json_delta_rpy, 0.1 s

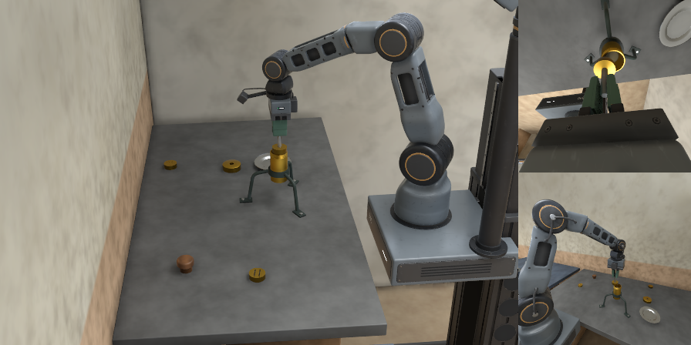R 411 -216 236, 1 0 -100, 0 -100 0, 11. Base. Camera 558 1493 1069, -4 -87 -49, -100 7 -3

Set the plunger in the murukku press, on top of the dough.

{"arm": {"position": {"x": 0.6, "y": -4.9, "z": -1.5}, "grip": 0.00}}
